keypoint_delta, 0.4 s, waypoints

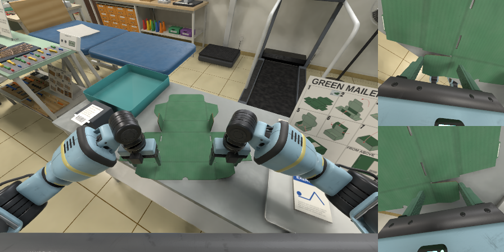R 129 519 274, -7 100 0, 100 7 -1, 83. L -158 519 272, 8 100 1, 100 -8 1, 83. Base. Head 0 49. Camera 554, 0 75 66, 100 0 0

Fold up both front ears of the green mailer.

R477467499503497500482501500 L523467500497498498518502501 B500500500 E499500
